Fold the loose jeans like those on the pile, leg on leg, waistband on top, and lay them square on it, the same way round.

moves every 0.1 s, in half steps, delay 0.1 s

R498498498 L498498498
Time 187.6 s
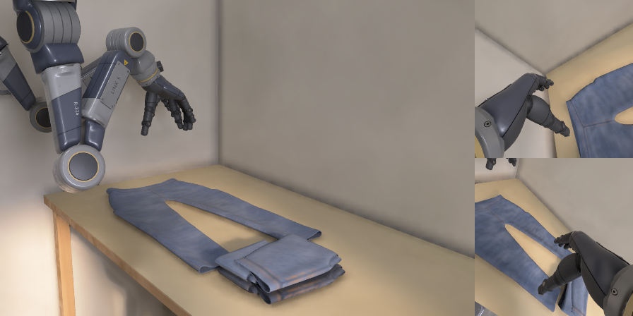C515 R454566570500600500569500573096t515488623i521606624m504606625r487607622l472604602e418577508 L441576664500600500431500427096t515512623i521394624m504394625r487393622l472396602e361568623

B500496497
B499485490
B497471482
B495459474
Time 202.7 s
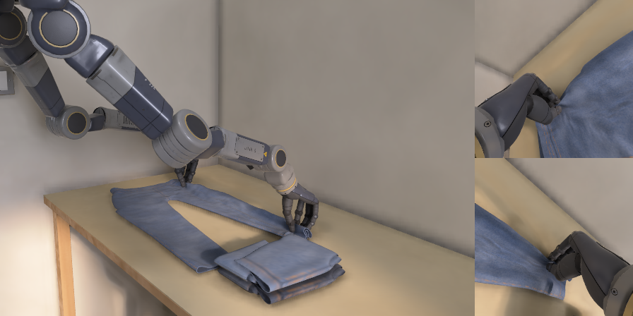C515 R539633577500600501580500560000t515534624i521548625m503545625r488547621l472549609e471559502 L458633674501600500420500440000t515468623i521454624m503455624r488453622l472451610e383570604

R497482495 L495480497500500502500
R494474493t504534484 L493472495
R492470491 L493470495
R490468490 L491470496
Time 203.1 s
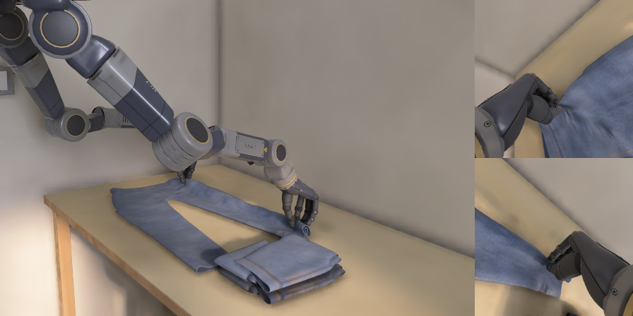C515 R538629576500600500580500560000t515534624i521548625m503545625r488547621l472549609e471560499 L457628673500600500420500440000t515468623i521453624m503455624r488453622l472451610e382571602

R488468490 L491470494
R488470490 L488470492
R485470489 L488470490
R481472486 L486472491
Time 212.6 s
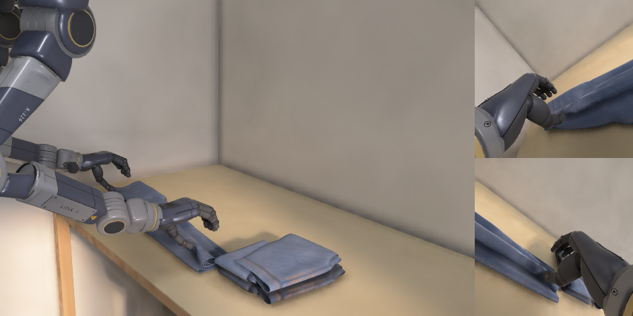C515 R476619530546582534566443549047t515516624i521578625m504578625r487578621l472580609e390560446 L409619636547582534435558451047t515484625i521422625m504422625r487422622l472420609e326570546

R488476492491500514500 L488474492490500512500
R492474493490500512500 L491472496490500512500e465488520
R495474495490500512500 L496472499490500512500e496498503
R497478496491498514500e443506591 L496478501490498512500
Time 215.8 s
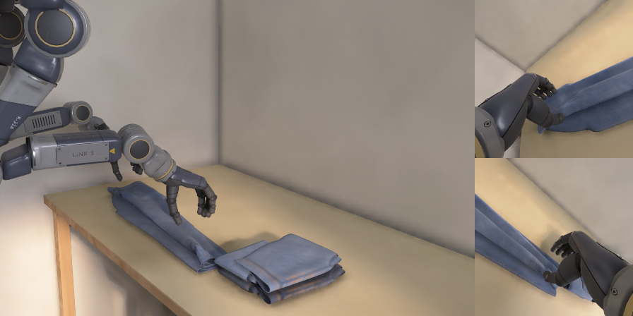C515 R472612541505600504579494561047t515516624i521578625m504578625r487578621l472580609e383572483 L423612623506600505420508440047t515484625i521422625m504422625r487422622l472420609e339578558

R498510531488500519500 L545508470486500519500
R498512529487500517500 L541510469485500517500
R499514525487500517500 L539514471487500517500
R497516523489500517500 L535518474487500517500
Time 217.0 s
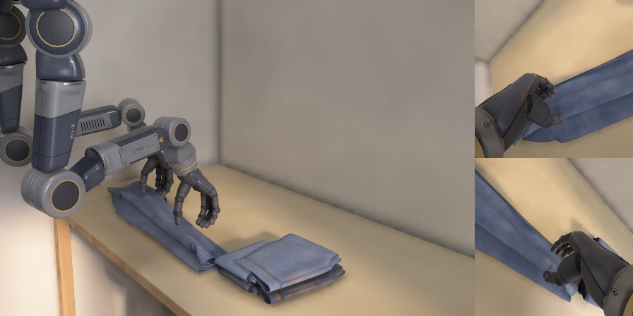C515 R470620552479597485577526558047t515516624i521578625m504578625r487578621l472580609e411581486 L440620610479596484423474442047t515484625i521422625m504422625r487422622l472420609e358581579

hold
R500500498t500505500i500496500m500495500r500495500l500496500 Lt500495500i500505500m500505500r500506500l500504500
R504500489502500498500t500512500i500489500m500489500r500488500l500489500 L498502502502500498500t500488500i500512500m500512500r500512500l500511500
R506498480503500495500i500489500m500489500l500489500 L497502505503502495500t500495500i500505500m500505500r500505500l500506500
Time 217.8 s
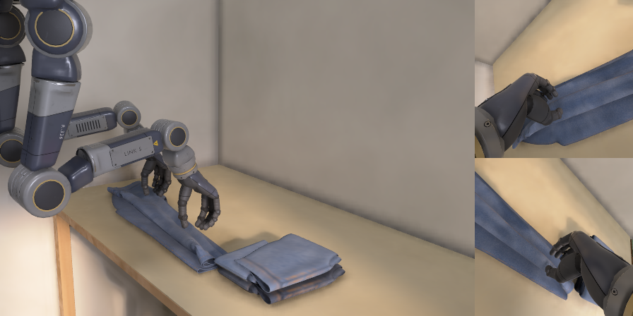C515 R473620546485598489578519559025t515528624i521567625m504568625r487567621l472569610e402579486 L439621612485598488421481441025t515473624i521433625m504432625r487433621l472431610e354582575

R513502463508500490500t500503500i500498500m500499500 L495508507506500491500t501489497i500506498m500502499
R513504463508500490500t501509498i500495499m500497499 L494508509506500491500t500499500i500501500m500501500
R511506463506500491500t499492502i500504501m500501500 L493508508508500490500t499502501i500498501
R511508465506500491500m500501501 L493506508508500490500i500497501
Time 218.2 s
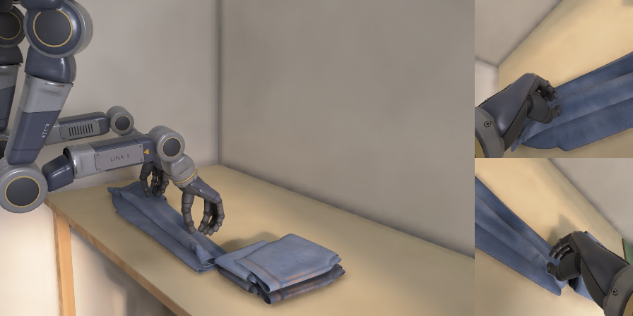C515 R476621538492600494579510560011t516537622i521561624m504564624r487566621l472569610e393577487 L439623614492599494420490440017t516468623i521437625m504435625r487434622l472432610e350581571

R510512469507500492500 L495506507506500491500m500499500
R506514472505500493500e478492511 L495506505507500492500t500501500
R505514476505500493500 L495506505505500493500
R505512483 L496504503503500495500
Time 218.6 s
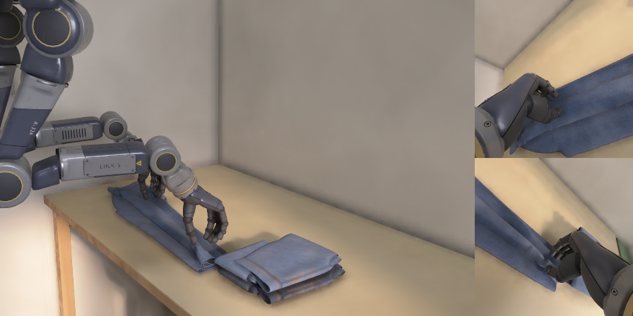C515 R479624532498600499580502560022t515529624i521565625m504566626r487566621l472569610e388575488 L438625616498600499420498440022t515472625i521435625m504434625r487434622l472432610e346581568

R502506489502500498500
hold
R498500498
L498500500
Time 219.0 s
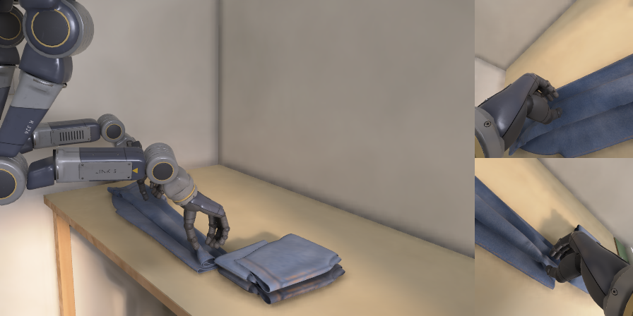C515 R480625530500600500580500560022t515529624i521565625m504566626r487566621l472569610e387575488 L438625616500600500420500440022t515472624i521435625m504434625r487434622l472432610e346581568

hold
R500500498t500503500i500496500m500496499r500496500l500495500 L498498500502500498500t500499500r500503500l500503500
R504500497498500498500t501504499i500498499m500498499 L500502500t501494499i500502500m500501500
R509502494t501514496i500494498m500496498 L500506500t500498500m500503500r500502500
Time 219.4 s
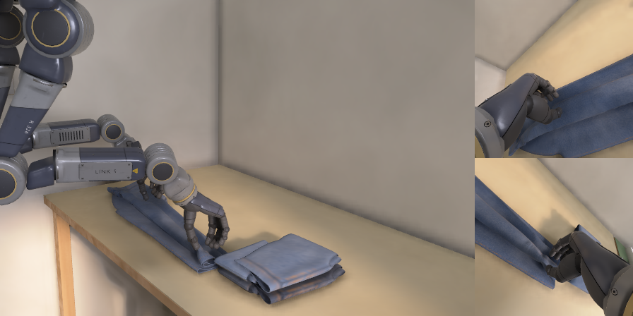C515 R480625530500600499580500560016t515532623i521562624m504563625r487562621l472564610e387575488 L438626616500600500420501440019t515469624i521436625m504435625r487436622l472434610e346581568

R511504494497500496500t500502500i500499500m500499500 L502510500500498500500t500495499i500503500m500502500
R511506492495500495500t501508498i500495499m500498499 L502512502t500501500i501500500m501500500
R507510492495500497500t502514495i500491498m500496499 L500512500i501500500m500501500
R503512495497500496500t500498501i500502501m500501501 L498512500i500499500m500501500
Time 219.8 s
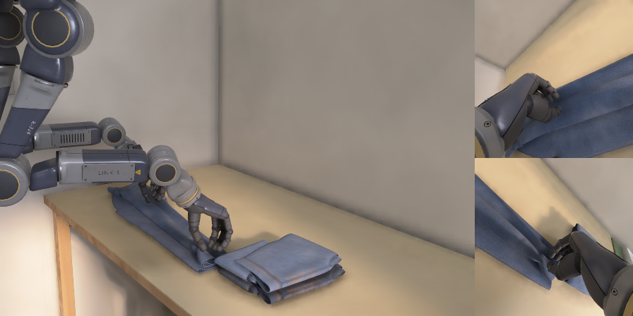C515 R483627528503600496580500560001t516543621i521556623m504560624r487562621l472564610e389575488 L438628617500600500420501440017t515469624i522437625m504436625r487436622l472434610e346581568

R501516496498500498500t500501500i500500501m500499500 L498514498i499500500
R499518496498500498500t499488504i500505502m500502502 L498514498
R500516498m500501501 L498512498
R498514500 L500508500
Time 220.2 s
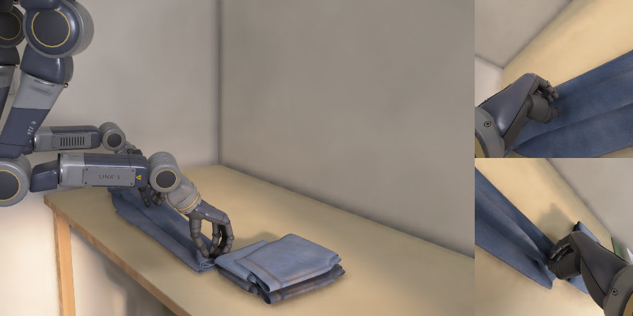C515 R483631528504600495580500560011t516535624i521561625m504561625r487562621l472564610e389575488 L438631617500600500420501440017t515469624i521437625m504437625r487436622l472434610e346581568

hold
R498502498
L498500498
Rt499498501 Lt500500501
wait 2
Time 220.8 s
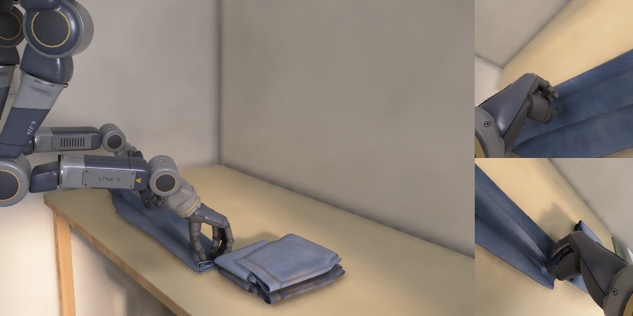C515 R483632528504600495580500560014t515533625i521561626m504562625r487562621l472564610e389575488 L438632617500600500420501440017t515469625i521437625m504437625r487436622l472434610e346581568

Rt499498500
Lt499501500
hold
hold
Rt499498500
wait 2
R500490498
R500482498 Lt500501499
R500482498
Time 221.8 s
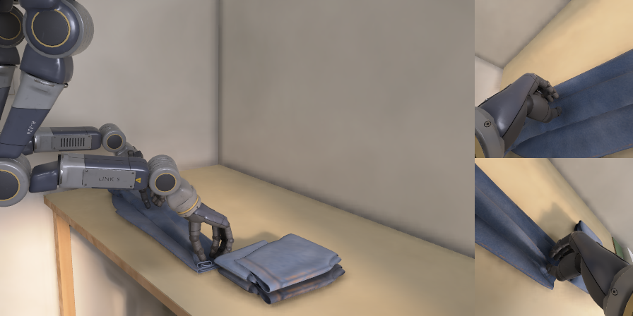C515 R483631527504600495580500560015t515531624i521561626m504562625r487562621l472564610e389575488 L438632617500600500420501440017t515470625i521437625m504437625r487436622l472434610e346581568

R498486498t500501500
R493492495
R490496492 Lr500502500l501502500
R488496492 Lt500496499i500503499m500501499r500506500l501506500
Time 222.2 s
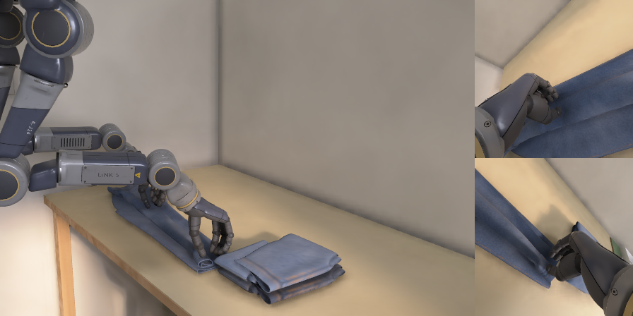C515 R482628527504600495580500560015t515532624i521561626m504562625r487562621l472564610e387575488 L438632617500600500420500440018t515470624i521437625m504437625r487436622l472435610e346581568

R491498494 Lt501492498i500505498m500502499
R493506495 Li500504499
R496510499 Lt500494499
R498516498 Lt500497500m500501500
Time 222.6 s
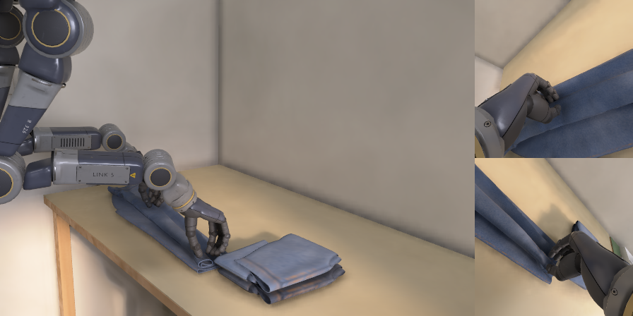C515 R481629526504600495580500560015t515532624i521561626m504562625r487562621l472564610e386574488 L438632617500600500420501440008t516463622i521441624m504439624r487442622l473440610e346581568

R500518498 Lt500500501
R500512498 Lr500502500l500501500
Lt500502501i500500501l500502500
Lt500503501m500501501
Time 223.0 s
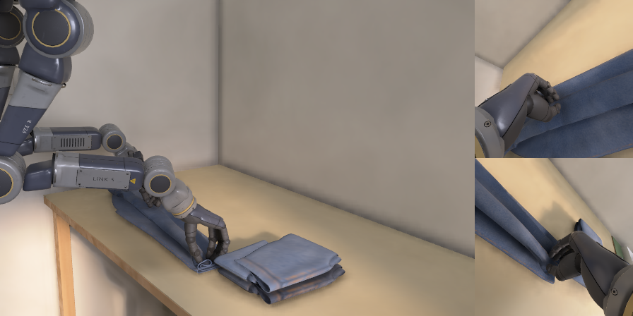C515 R481632526504600495580500560014t514533624i521561626m504562625r487562621l472564610e386574488 L438632617500600500420501440008t516463623i521441625m504439624r487444622l473442610e346581568

Rt501500501 Lr500501500
Lr500502500l500501500
Lm500501500l500502500
Rt501502500i500497500m500498500r500499500l500497500
Rt500506500i500494500m500495500r500496500l500494500 Lt500492498i500505499m500504499
Rt500506500i500494500m500495500r500496500l500494500 Lt502481492i500511496m500507497
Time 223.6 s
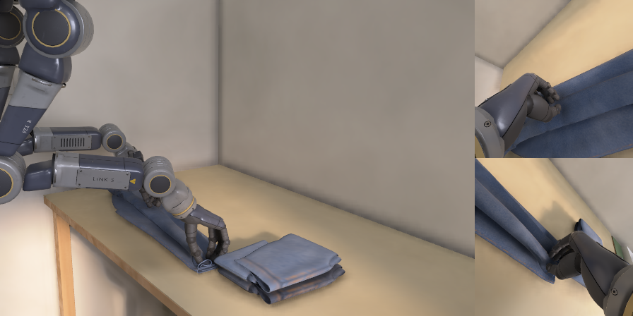C515 R481632526504600495580500560012t515534625i521560626m504561626r487561621l472562610e386574488 L438632617500600500420501440008t516464623i521441625m504441625r487446622l473444610e346581568

Rt500506500i500493500m500494500r500495500l501494500 Lt503471486i499517493m500509496r500501500
Rt500507499i500493499m500494499r500495500l501494500 Lt503476488m500508497r500502500l500501500
Rt500508499i500492498m500494499r500495500l500494500 Lt504481490
Rt500507499i500492498m500494500r500495500l500494499 Lt504482490i500515493m501505498r500502500l500502500
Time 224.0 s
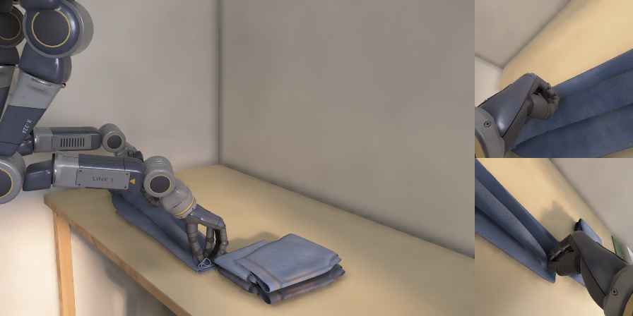C515 R481632526504600495580500560000t515540625i521554626m504554625r487555621l473554610e386574488 L438632617500600500420501440000t514451619i520445624m504448623r487447622l473445610e346581568

Rt500502499m500495500r500495500 Lt501512505i501497501m500497502
Rt500504499i500495499r500494500 Lt500507505i501501501m500501502r500506500l500506500
Rt501517494i499492497m500496497 Li500502501
Rt503531488i498487494m501493496 Lt500500502i500504500m500503501
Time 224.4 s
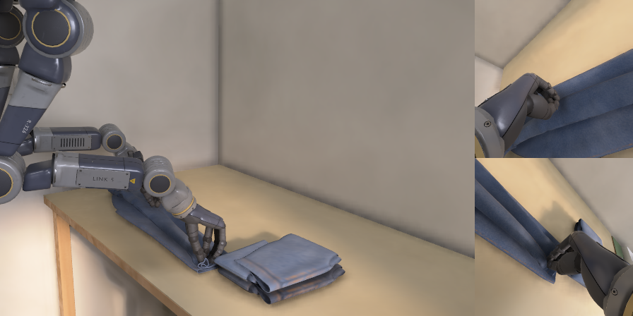C515 R481632526504600495580500560000t515539626i521549625m504550626r487548622l472549609e386574488 L438632617500600500420501440000t515458623i521445625m504448625r487451622l472449610e346581568

R500498498t505540480i497483491m501490494 Lt500498501i500505500m500504500
R500496500m501489494 L498496498t500496500i500505499m500505500
R500492500 L498492498t500495500i500506499
R500486498 L497486496t501490496i499507497m500503498
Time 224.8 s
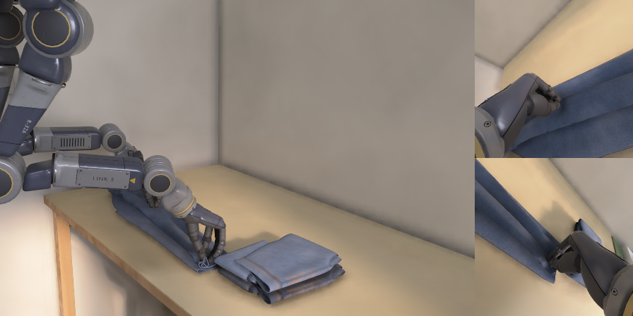C515 R481631526504600495580500560000t513545624i522548625m502552626r487547622l472549609e386574488 L438631617500600500420501440000t515458625i522448626m504451626r487453622l472451610e346581568

R500480498 L495480497t503476489i498514494m501506496
R498478498 L493478495t505462481i497522490m501511494
R498478500 L493478495
R500480500502500502500t506534482 L492480493i497523489
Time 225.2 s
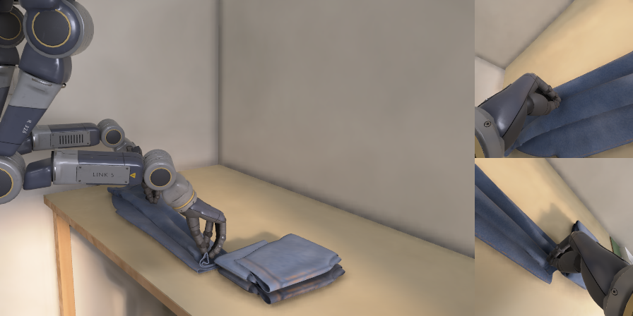C515 R481627526504600495580500560000t513546624i522549625m502552626r487547621l472549609e386574488 L437627616501600500420501440000t516453624i522447626m507452626r487453622l472451610e345581567

R500484500 L492484493
R500488498 L493488495t499504500i499503499m496497500r500496500l500496500
hold
L498498498t499503500
